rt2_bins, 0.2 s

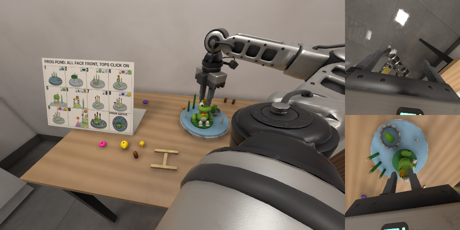R 241 -493 139, -1 1 -100, -90 44 1, 31. L 380 310 133, 0 0 -100, 70 -71 0, 110. Base. Head -53 39. Camera 91 -68 409, 46 -62 -63, -80 -60 0

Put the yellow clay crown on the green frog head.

0 128 128 128 128 128 128 182 128 128 128 128 128 128 0 128 128 128 128 128
